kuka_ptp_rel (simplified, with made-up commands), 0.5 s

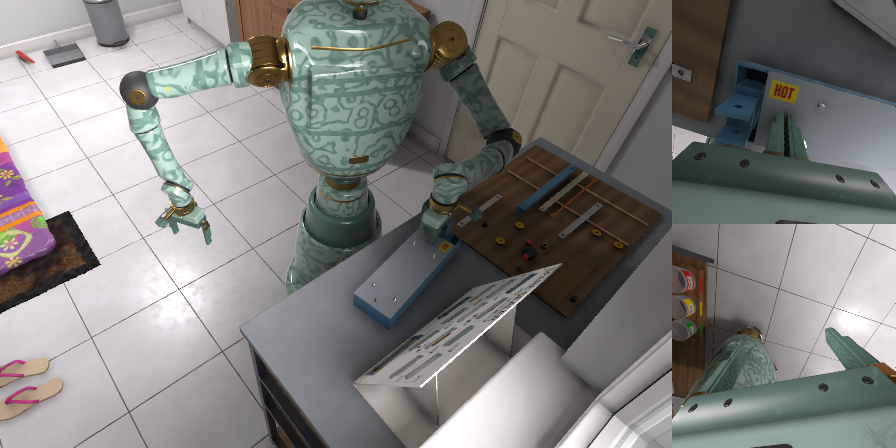R joints -24 85 -50 98 43 -17 88, 102 -523 682, 0 0 -100, -56 -83 0, 110. L joints 50 31 -59 108 97 -126 144, 425 134 869, 2 -2 -100, 62 -79 3, 3. Torso joints 345. Base. Camera 1145 -341 1798, -65 18 -73, 24 97 3

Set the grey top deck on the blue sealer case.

L: PTP_REL {A1 0.38, A2 -0.19, A3 -0.38, A4 -0.37, A5 0.41, A6 -0.38, A7 0.84}
L: GRIP(17.7)
